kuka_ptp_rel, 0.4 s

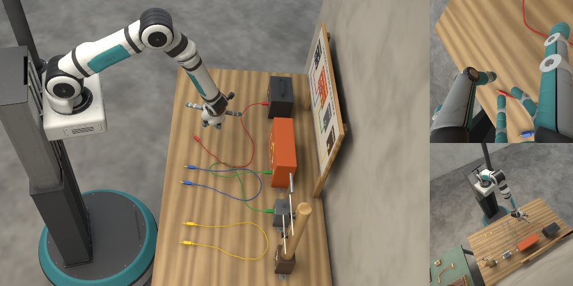R joints 6 53 102 -124 -34 -124, 592 62 125, 10 46 -88, -35 -82 -46, 40, tips 0 -28 147, 109 -35 133, 16 22 146, -16 23 146, -113 -36 129. Torso joints 874. Base. Camera 228 -1169 1600, 18 59 -79, 97 -24 5

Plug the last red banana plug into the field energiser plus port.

PTP_REL {A1 5.99, A2 5.93, A3 -5.21, A4 -4.06, A5 -12.54, A6 -14.90}
GRIP(40.2)
